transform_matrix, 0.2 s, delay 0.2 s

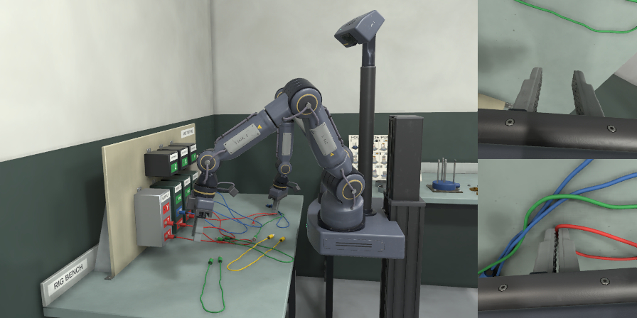R 338 -303 19, 20 -7 -98, 34 94 0, 3. L 488 427 163, 20 9 -98, -42 91 0, 34. Base. Camera 137 1500 574, 20 -97 -16, -98 -20 -2
right matrix: -0.920 0.339 0.195 0.338 0.332 0.941 -0.068 -0.303 -0.207 0.002 -0.978 0.019; gripper: 0.003
left matrix: -0.887 -0.418 0.196 0.488 -0.409 0.908 0.087 0.427 -0.214 -0.003 -0.977 0.163; gripper: 0.034
base: 0.000 0.000 0.000

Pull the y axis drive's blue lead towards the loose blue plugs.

right matrix: -0.920 0.339 0.195 0.338 0.332 0.941 -0.068 -0.303 -0.207 0.002 -0.978 0.018; gripper: 0.022
left matrix: -0.887 -0.418 0.196 0.487 -0.409 0.909 0.087 0.427 -0.215 -0.003 -0.977 0.163
